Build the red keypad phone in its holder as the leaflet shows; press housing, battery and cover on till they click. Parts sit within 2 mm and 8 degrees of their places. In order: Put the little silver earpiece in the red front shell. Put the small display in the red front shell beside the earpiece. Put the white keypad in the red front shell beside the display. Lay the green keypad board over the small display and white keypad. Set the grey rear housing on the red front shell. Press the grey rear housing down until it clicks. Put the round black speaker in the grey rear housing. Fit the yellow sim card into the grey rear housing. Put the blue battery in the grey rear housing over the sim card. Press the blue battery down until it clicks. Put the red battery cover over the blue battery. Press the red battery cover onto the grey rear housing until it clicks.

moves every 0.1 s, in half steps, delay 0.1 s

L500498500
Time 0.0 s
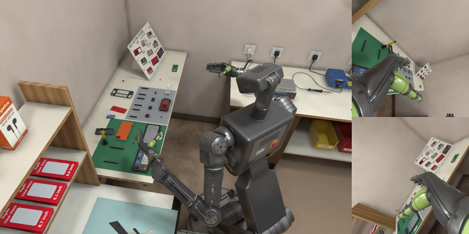C543 R564712576411493455455500589096t515488623i521606624m504606625r487607622l472604602e656768535 L474732471526486596593477471096t515512623i521394624m504394625r487393622l472396602e543773386

R500498500m500498500
Ri498500500m500481499r500489501l500498501
Ri496500500m500456485r500458494l502476507
Ri495500500m502445462r502437467l506446496
Rm502459456r503449447l507439468
Ri498500500m502482469r502477457l505461455
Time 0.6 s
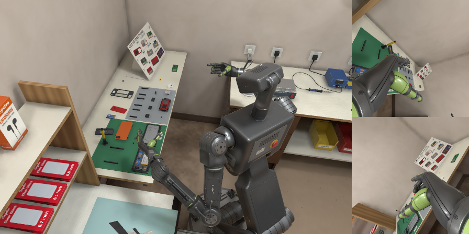C543 R564712576411493455455500589076t515488623i517605624m505553599r488550603l476563606e656768535 L474732471526486596593477471096t515512623i521394624m504394625r487393622l472396602e542773386

Rl501489465
Rm500499494r500500496l500500486
Rt500501500i500499500m500500495r500501495l500501494
Rt500512501i500489501l501501496 L502494488
Rt500514501i500488501 L505488470500502498500
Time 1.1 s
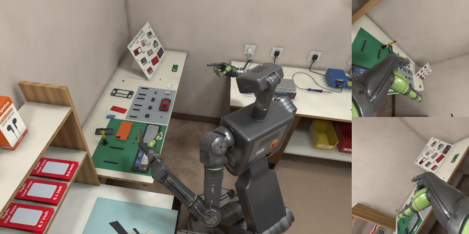C543 R564712576411493455455500589070t515489623i516604624m506543575r490540568l478539562e656768535 L474732471526486595593477471096t515512623i521394624m504394625r487393622l472396602e542773386

Rt500513499i499485495r500500499 L512478444502504496500
Rt500511493i500486488 L518470419504504496500
Rt501513485i501487483 L527468405504506494500
Rt500511485i501490488 L539468399506508494500
Rt501511489i501490494 L553476403506510492500
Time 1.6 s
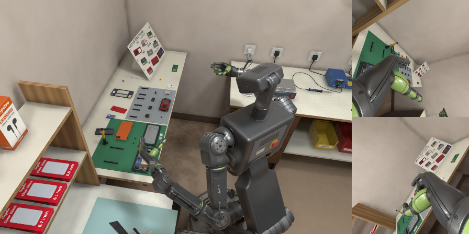C543 R564712576411493455455500589034t516512614i516579610m506544574r490540566l479539560e656768535 L480725451529483594591473467096t515512623i521394624m504394625r487393622l472396602e550769381

Rt501514495i501490499 L569486412506512492500
Rt501509498i500499499 L582500432508512492500
Rt501509497i501495497m500500498r500500498l500500499 L589512457508510492500e577510546
Rt500499500i501495500m500500501r500499500l500499500 L577518478506510492500e554528564
Rt500503500i500496501m500500501 L554518494e528530561
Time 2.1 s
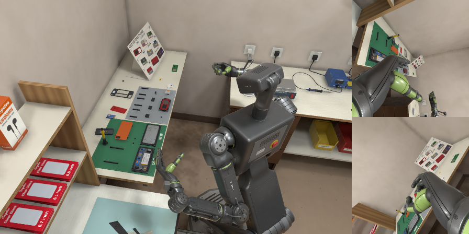C543 R565712576411493455455500589014t517528605i517569606m506544573r490540565l479539559e656768535 L501724432535475590585469458096t515512623i521394624m504394625r487393622l472396602e570766384

Rt500499501i500497502r500500501l500500501 L530512501502504498500e513520540
Rt500502500 Le502508516
Ri500498499
Rt501510496i502489495m500500498r500501498l500500498 L498500500500502500500
Rt500501500i500499500m500501500r500500499l501500500
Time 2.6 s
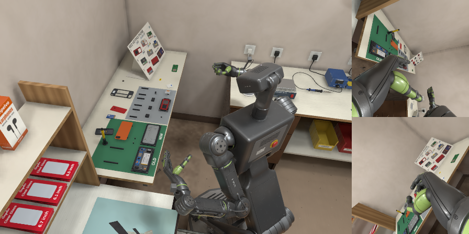C543 R564712576411493455455500589010t517529606i518565607m506543574r490540566l478539560e656768535 L507726431537473589584468455096t515512623i521394624m504394625r487393622l472396602e574771393

R498500500498500502500t501505498i501494498m500500499r500500498l501500499
R494496496490496508500t500496502i499505502m500500501r500500501l500500501
R486490490473490519500r500500501e490510492
R478488487455484531500e486514486
R474486487439478540500e479522477
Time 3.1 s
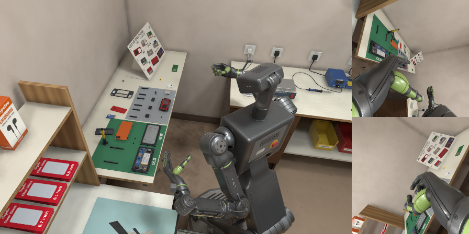C543 R563710574415477453450508586008t518530606i518564607m506543574r490540566l478539560e655770534 L507726431538473589583468455096t515512623i521394624m504394625r487393622l472396602e574771393

R476486495423474550500e471526471
R480492509408472553500e467530465
R481508525394470555500e463530459
R477532539386470557500e461530455
R473558547382472553500e461528451
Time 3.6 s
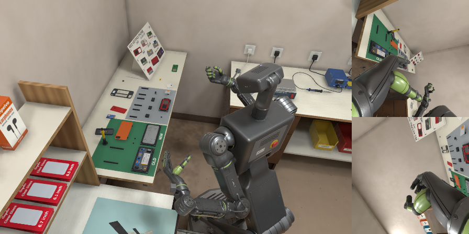C543 R558709580458409495417536542009t518530606i518564607m506543574r490540566l478539560e645778523 L507726431538473589583468455096t515512623i521394624m504394625r487393622l472396602e574771393

R467582547383472547500e463524451
R461598537389474541500e467520455
R455606523399478535500e471516459
R456600509413482527500e475512465
R462586499431486518500
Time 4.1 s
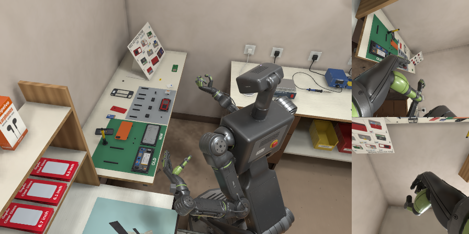C543 R549733590482431570402519493009t518530606i518564607m506543574r490540566l478539560e637783513 L506726431538473589583468455096t515512623i521394624m504394625r487393622l472396602e574771393

R472560495452490513500
R484532498474494507500
hold
hold
R502498502
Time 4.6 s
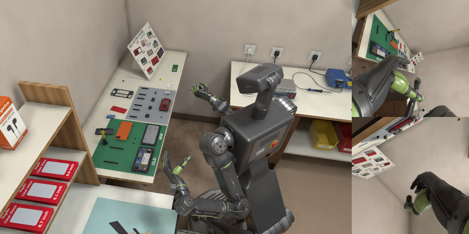C543 R544746590481454587402507483009t518530606i518564607m506543574r490540566l478539560e634784508 L506726431538473589583468455096t515512623i521394624m504394625r487393622l472396602e574771393

hold
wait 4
R500500504
R500504512494500502500
R495512526482500503500
R489522542468500507500
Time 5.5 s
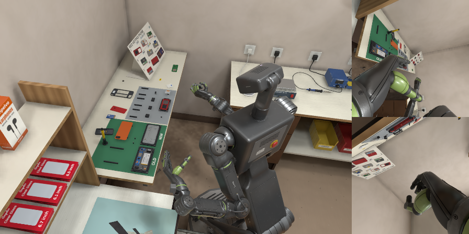C543 R543746592482457588402506483009t518530606i518564607m506543574r490540566l478539560e634784509 L506726431538473589583468455096t515512623i521394624m504394625r487393622l472396602e574771393

R484534556452500509500
R482546568438502510500e484478558
R480554569428504514500e480470565
R480558567420506514500
R480560557412508513500e474456573
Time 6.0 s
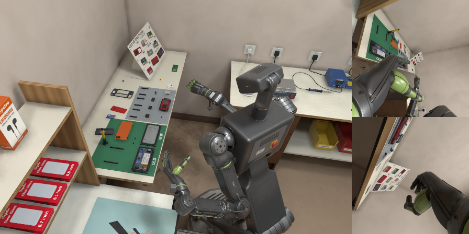C543 R539760608486508599402486487009t518530606i518564607m506543574r490540566l478539560e629779521 L506726431538473589583468455096t515512623i521394624m504394625r487393622l472396602e574771393

R483554542406510511500e474448575
R489544526406514509500e474442573
R498530510408516507500e478438567
R504514494412518503500e480436561
R506498484420518502500e482436554
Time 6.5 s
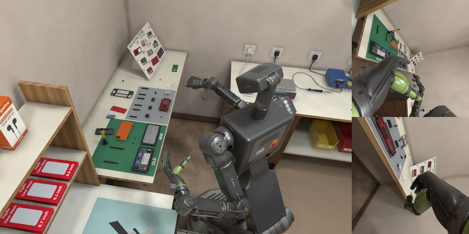C543 R536775615493580559404479518009t518530606i518564607m506543574r490540566l478539560e621765541 L506726432538473589583468455096t515512623i521394624m504394625r487393622l472396602e574771393

R511486478430516500500e487440546
R513478474440514498500e489448538
R513476476452510497500e491456528
R511478482466508497500e493466520
R506482488480506497500e496480512
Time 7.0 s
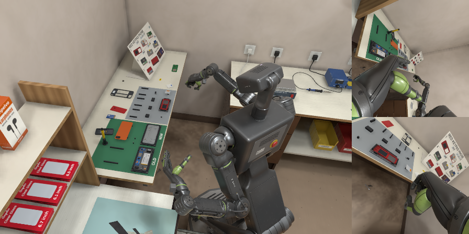C543 R539771606499600504408498539009t518530606i518564607m506543574r490540566l478539560e618748553 L506726432538473589583468455096t515512623i521394624m504394625r487393622l472396602e574770393

hold
R502498498498500500500
hold
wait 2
B502496505
B507487516
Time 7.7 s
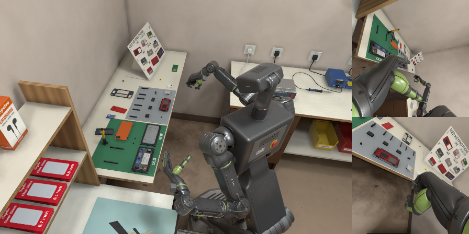C543 R539770605500600500408500540009t518530606i518564607m506543574r490540566l478539560e617747554 L506726432538473589583468455096t515512623i521394624m504394625r487393622l472396602e574771393

B514477530
B521468543
B526460553
B530454561
B534449567
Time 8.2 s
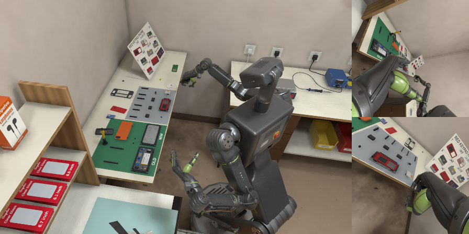C543 R527770611500600500404500528009t518530606i518564607m506543574r490540566l478539560e611747570 L517726435526473593588468466096t515512623i521394624m504394625r487393622l472396602e588771405

B536446571
B535447572
B533450570
B531453564
B528457557
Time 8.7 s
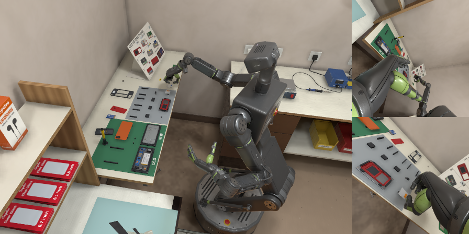C543 R500770619500600500400500501009t518530606i518564607m506543574r490540566l478539560e591747602 L537726446500473596594468491096t515512623i521394624m504394625r487393622l472396602e613771437

B524464548
B518473537
B511482525
B504492511
hold
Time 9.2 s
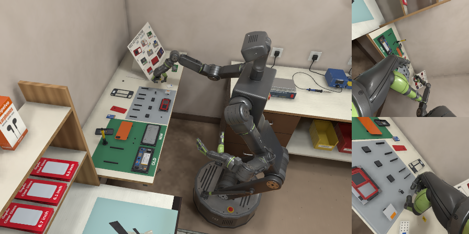C543 R481771621500600500401500485009t518530606i518564607m506543574r490540566l478539560e574747619 L546726457484473595594468507096t515512623i521394624m504394625r487393622l472396602e624771460

hold
hold
hold
hold
hold
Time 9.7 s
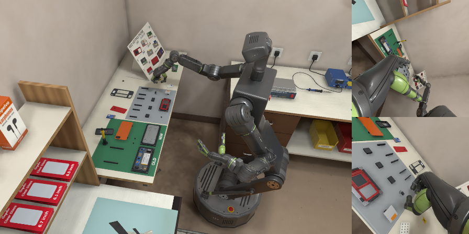C543 R481770620500600500401500484009t518530606i518564607m506543574r490540566l478539560e574747619 L547726456484473595594468507096t515512623i521394624m504394625r487393622l472396602e624771460

hold
hold
R498504500500498500500
R494514500500496500500
R488530500500494500500
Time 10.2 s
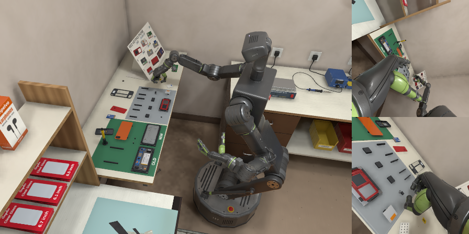C543 R481771620500600500401500484009t518530606i518564607m506543574r490540566l478539560e574747619 L547726456484473595594468507096t515512623i521394624m504394625r487393622l472396602e624771460

R482544499500490500500
R478552497500488500500
R478552497500488500500
R484540500500492502500
R490524500502496502500
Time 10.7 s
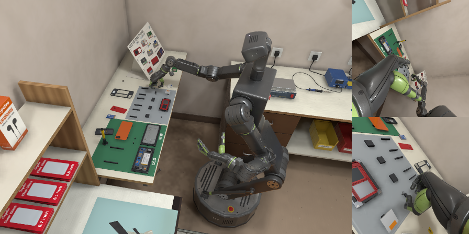C543 R476783620501600500403501475009t518530606i518564607m506543574r490540566l478539560e570746615 L546726456484473595594468507096t515512623i521394624m504394625r487393622l472396602e624771460

R496512500500498500500
R498506500500498500500
hold
R502500500
hold
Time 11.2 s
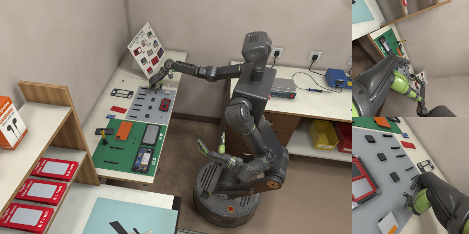C543 R474787620500600500404500472009t518530606i518564607m506543574r490540566l478539560e569746614 L546726456484473595594468507096t515512623i521394624m504394625r487393622l472396602e624771460

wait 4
R502498500
hold
hold
hold
R502510496500502500500
R504520494500504500500
R504524494
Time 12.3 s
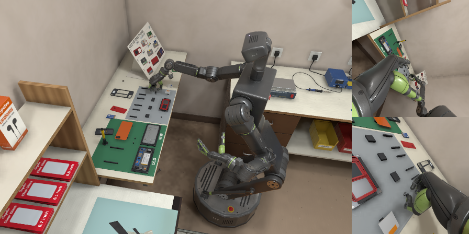C543 R474788619500600500404500473009t518530606i518564607m506543574r490540566l478539560e570747614 L546726456484473595594468507096t515512623i521394624m504394625r487393622l472396602e624771460

R502520500
R502516500
R500508500
hold
hold
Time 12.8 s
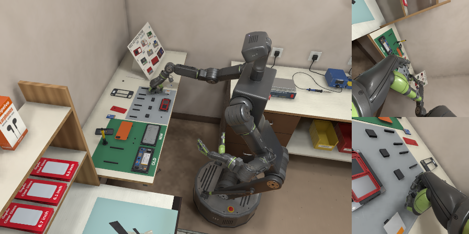C543 R475794619500600500403500474009t518530606i518564607m506543574r490540566l478539560e570749612 L546726456484473595594468507096t515512623i521394624m504394625r487393622l472396602e624771460

R502498502
hold
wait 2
R500500500500504500500
R500500502
hold
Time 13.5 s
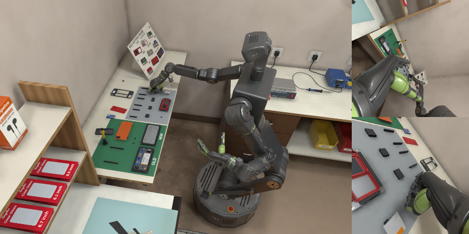C543 R475794619500600500403500475009t518530606i518564607m506543574r490540566l478539560e570749612 L546726456484473595594468507096t515512623i521394624m504394625r487393622l472396602e624771460

hold
hold
R500500500
hold
R500500500
R500500502
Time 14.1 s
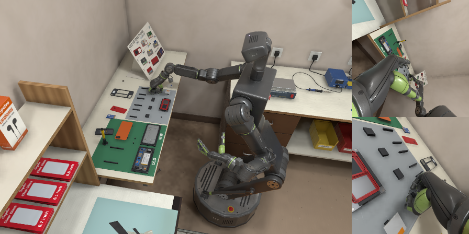C543 R475794619500600500403500476009t518530606i518564607m506543574r490540566l478539560e570749612 L546726456484473595594468507096t515512623i521394624m504394625r487393622l472396602e624771460

R500500502
R498500502
R498502500
R500502500
R500502502
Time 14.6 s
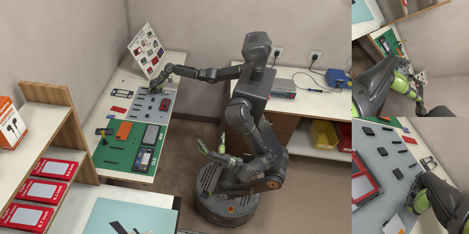C543 R474795619500600500403500476009t518530606i518564607m506543574r490540566l478539560e570748612 L546726456484473595594468507096t515512623i521394624m504394625r487393622l472396602e624771460

R500504502
R502498500i500500501
hold
hold
hold
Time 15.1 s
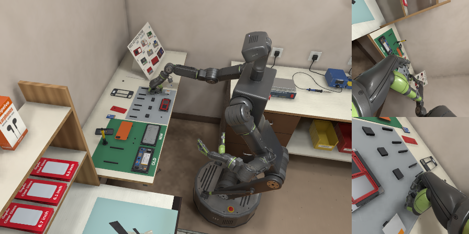C543 R474795619500600500403500476009t518529606i518564608m506543574r490540566l478539560e570748612 L547726456484473595594468507096t515512623i521394624m504394625r487393622l472396602e624771460

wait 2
Rt500505500i500495500
R502500500
Ri501495500
Rt500502500i501495500
Ri501495500
Ri500498500
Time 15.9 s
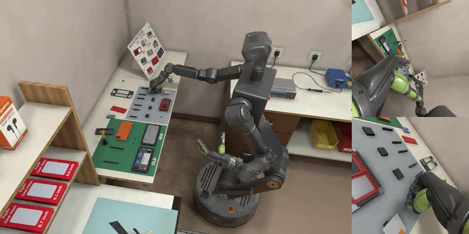C543 R474795619500600500403500476002t518534607i519558608m506543574r490540566l478539560e570748612 L547726456484473595594468507096t515512623i521394624m504394625r487393622l472396602e624771460

R502502502t500500499i500499499r500500499l501500499
Rt500502498i500497498m500500497r500500497l501500497
hold
Rt500504498i500496498m500500497r500500497l501500497
Rm500500497r500500497l501500497
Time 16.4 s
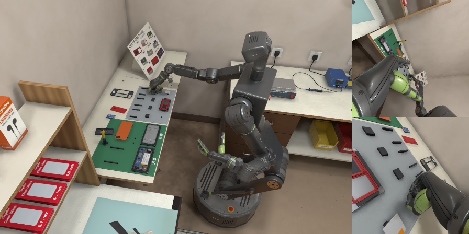C543 R474795619500600500403500476002t518534606i518558608m506543571r490540563l479539557e570748612 L547726456484473595594468507096t515512623i521394624m504394625r487393622l472396602e624771460

Rm500500497
Rm500500497r500500497l500500498
R500498502
R502490500m500500497r500501498l500501498
R502478498
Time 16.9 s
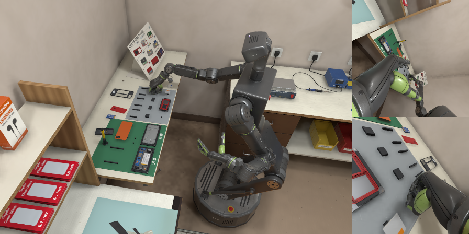C543 R474794619500600500403500476002t518534606i518558608m506544567r490540560l479539554e570748612 L547726456484473595594468507096t515512623i521394624m504394625r487393622l472396602e624771460

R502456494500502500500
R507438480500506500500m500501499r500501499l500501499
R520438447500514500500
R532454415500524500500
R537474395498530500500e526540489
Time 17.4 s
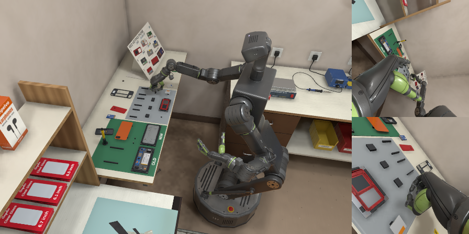C543 R477782611500600500401500484002t517534606i518558608m506544565r490541558l479541552e572750613 L546726456484473595594468507096t515512623i521394624m504394625r487393622l472396602e624771460

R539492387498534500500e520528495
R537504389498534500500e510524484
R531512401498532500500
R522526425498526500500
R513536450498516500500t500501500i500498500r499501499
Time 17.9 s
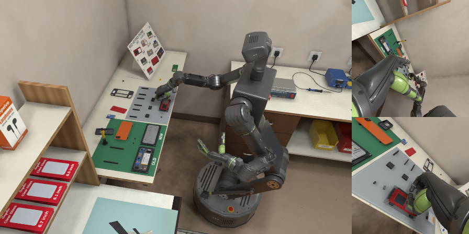C543 R487782582499600500401499514000t518537604i519554606m506544565r490541558l479541552e577760608 L547726456484473595595468507096t515512623i521394624m504394625r487393622l472396602e624771460

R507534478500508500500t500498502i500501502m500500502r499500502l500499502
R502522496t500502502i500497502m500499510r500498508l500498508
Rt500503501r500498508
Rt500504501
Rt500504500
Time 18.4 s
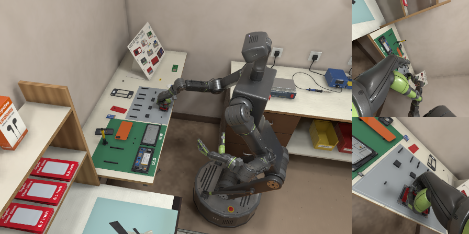C543 R488788578500600500402499520000t518539606i519552608m506543574r490540565l478539560e578764603 L547726456484473595594468507096t515512623i521394624m504394625r487393622l472396602e624771460

R500496502t500492500i499511499
R500488502t500491500
R502474502t500492500
R502456500
R504432498
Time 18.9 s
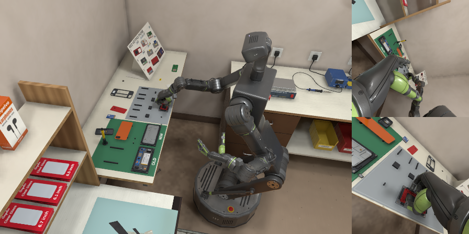C543 R488784578500600500402499520006t517532607i518562607m506543575r490540566l478539560e578763603 L547726456484473595594468507096t515512623i521394624m504394625r487393622l472396602e624771460

R512408496e471454527
R528398489e470432551
R549400481500502500500e476422561
R571416468500504498500e482424558
R587440451500504498500e487436542
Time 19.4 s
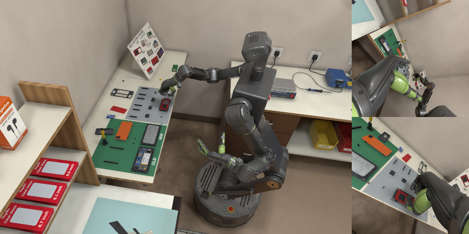C543 R496759574498600501402498521007t517531607i518563607m506543575r490540566l478539560e571750613 L546726456484473595594468507096t515512623i521394624m504394625r487393622l472396602e624771460

R578464432498504498500e478444513
R545484411498506496500e458442485
R497502406498508496500e443434460
R440518422500508498500e445426454
R410538445e457452449
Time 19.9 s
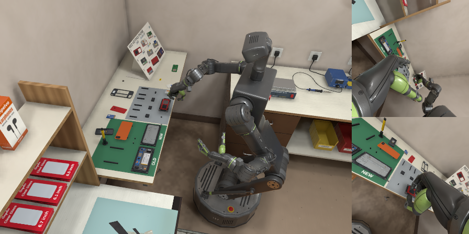C543 R506753553500600500404500527007t517531607i518563607m506543575r490540566l478539560e562732614 L547726456484473595595468507096t515512623i521394624m504394625r487393622l472396602e624771460

R409562465498504500500e474498447
R427584480e487528454
R452598489e495524472
R474596495e500522484
R490584500e506532490
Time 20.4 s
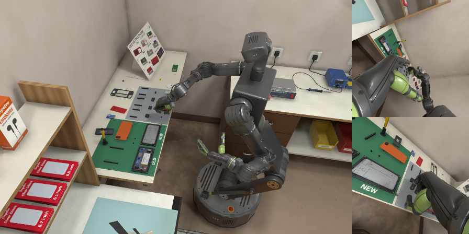C543 R487774545501600501404501529007t517531607i518563607m506543575r490540566l478539560e555729601 L546726456484473595594468507096t515512623i521394624m504394625r487393622l472396602e624771460

R496564502e508530492
R500544502
R502524500
R502512502
R500504502
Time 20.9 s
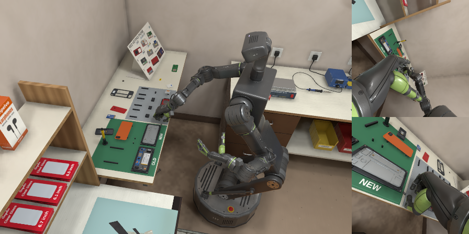C543 R486787544500600500404500529007t517531607i518563607m506543575r490540566l478539560e556735599 L546726456484473595594468507096t515512623i521394624m504394625r487393622l472396602e624771460

R500502502
hold
hold
R500510498
R498520494
R498524496
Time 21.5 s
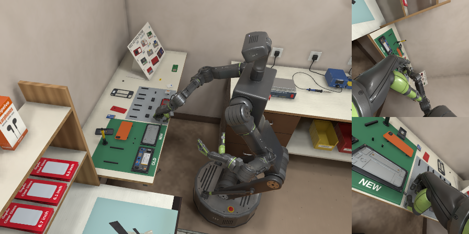C543 R486789544500600500404500529007t517531607i518563607m506543575r490540566l478539560e557736598 L547726456484473595594468507096t515512623i521394624m504394625r487393622l472396602e624771460

R500520500
R502512500
R502506502
R500502502
R500500502
